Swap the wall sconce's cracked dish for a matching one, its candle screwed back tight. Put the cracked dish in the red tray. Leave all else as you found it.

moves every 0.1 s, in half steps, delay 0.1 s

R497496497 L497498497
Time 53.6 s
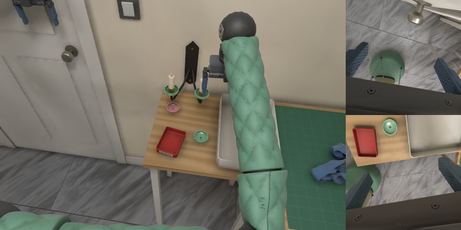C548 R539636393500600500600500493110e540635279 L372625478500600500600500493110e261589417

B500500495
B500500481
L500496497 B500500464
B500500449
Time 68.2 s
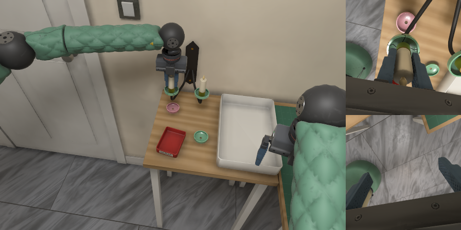C548 R567636328500600500593500463110e534635218 L498670441500600500600500498024e372614417

L500492496500384500500
L500492496500386500500e526496478
L500490496500386500500
L502490496500386500500
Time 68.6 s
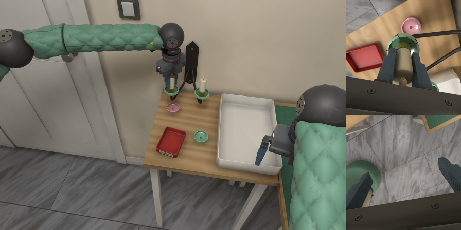C548 R567636328500600500593500463110e534635219 L498670441500600500567500574024e372611417

L501490498500384500500
L501490498500386500500
L501490498500384500500
L501490498500386500500
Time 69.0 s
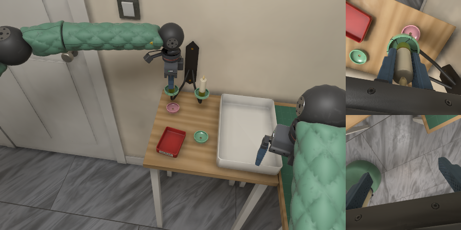C548 R567636328500600500593500463110e534635219 L498670441500600500491500600024e372609416

L501490498500384500500
L501490498500386500500
L500490500500384500500e531496476
L500490500500384500500
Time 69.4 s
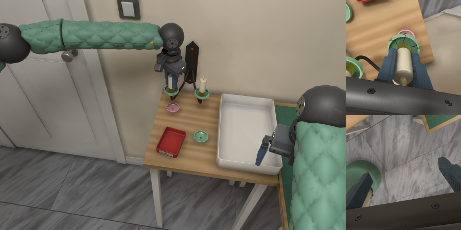C548 R567636328500600500593500463110e534635218 L498670441500600500421500561024e372606415

L500490500500386500500
L500490500500384500500
L500490500500386500500
L498490499500388500500
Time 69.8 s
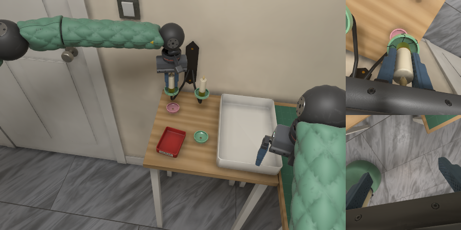C548 R567636328500600500593500463110e534635219 L498670440500600500402500480024e373602414

L497490501500386500500
L497490501500388500500
L498490499500390500500
L498490499500408500500
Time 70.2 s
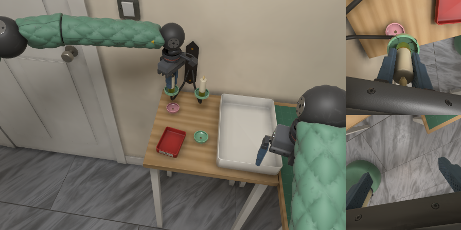C548 R567636328500600500593500463110e534635219 L498670441500600500447500415024e374599412

L496490498500434500500
L496490498500464500500
hold
hold
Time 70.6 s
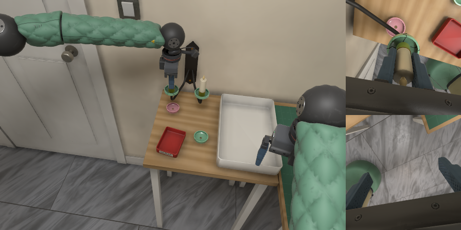C548 R567636328500600500593500463110e534635219 L498670441500600500495500400024e374596410

L495496496500500500500
hold
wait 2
L496492498500522500510
L496490498500548500508
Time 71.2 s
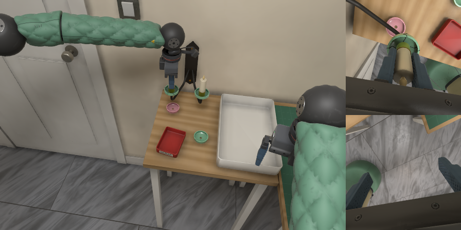C548 R567636328500600500593500463110e534635218 L498670441500600500495500400024e374596411

L496490498500576500500
L497498497500594500500
L496500498500604500500
L497500501500606500500
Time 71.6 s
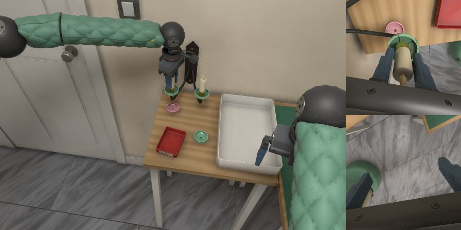C548 R567636327500600500593500463110e534635218 L498669440500600500440500420032e374599412

L496498500500606500500
L496498498500606500500
L496496498500604500500
L496496498500608500500
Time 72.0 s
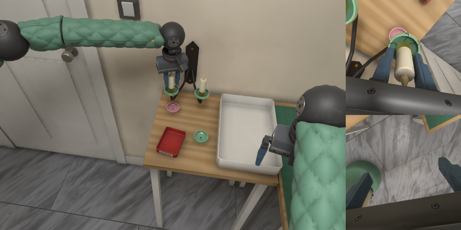C548 R567636328500600500593500463110e534635219 L498669441500600500403500474032e373603414

L496498498500606500500
L496498498501604498500
L496496498501606498500
L496496498500606500500
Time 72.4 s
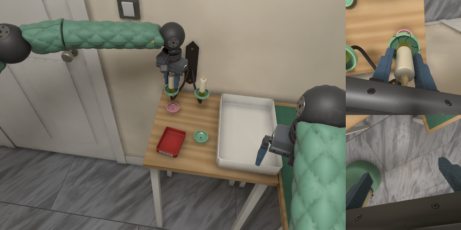C548 R567636328500600500593500463110e534635219 L498669441500600500419500559032e373606415

L497498497500606500500
L497498497500606500500
L496498498500608500500e521522487
L496496498500604500500
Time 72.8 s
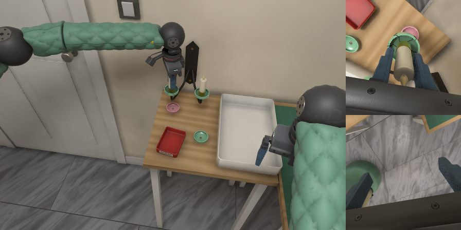C548 R567636328500600500593500463110e534635219 L498669441500600500484500599032e372609416

L498496499500604500500
L498496499500606500500
L496498498500608500500
L496498498500604500500
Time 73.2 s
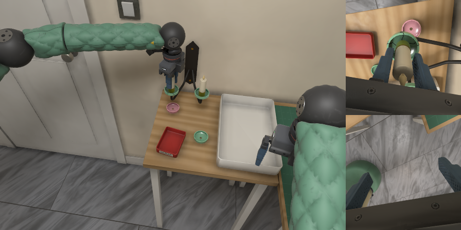C548 R567636328500600500593500463110e534635219 L498669441500600500558500581032e373611416

L496498498500604500500
L496496498500606500500
L496496498498606499500
L496496498500606500500
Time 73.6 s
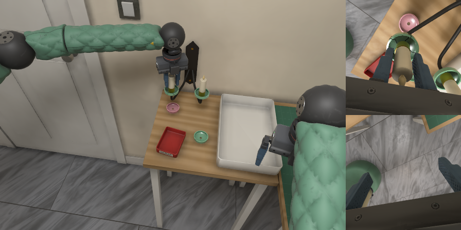C548 R567636328500600500593500463110e534635219 L498669441500600500599500517032e372613417

L496498498500604500500
L497498497500606500500
L496498498500604500500
L496496498500604500500
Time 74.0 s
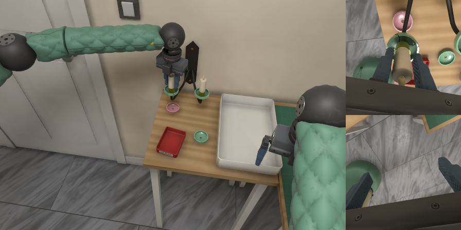C548 R567636328500600500593500463110e534635219 L498670441500600500582500443032e372615417

L496496498500586500500
L496496498500560500487
L496496498500512500500
L496496498500464500500
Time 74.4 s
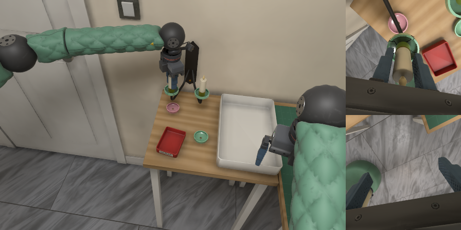C548 R567636328500600500593500463110e534635219 L498669441500600500543500410032e372617418

L497498497501422498500e521500485
L497496497501398498500
L497496497500390500493
L497496497500384500504
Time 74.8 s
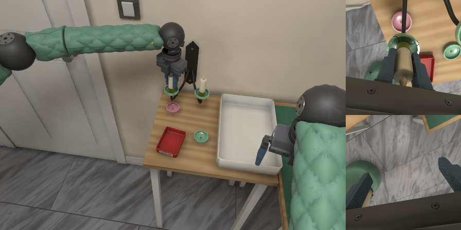C548 R567636328500600500593500463110e534635219 L498669441500600500585500448024e372615417

L497496497500384500500
L499494497500384500500
L499494497500388500500
L499494497500384500500
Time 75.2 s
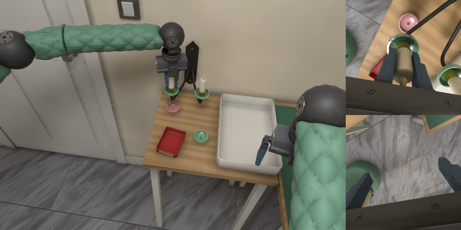C548 R567636328500600500593500463110e534635219 L498669441500600500596500529024e372613417

L499492497500388500500
L499492497500386500500
L499492497500386500500
L501490498500384500500e529496477
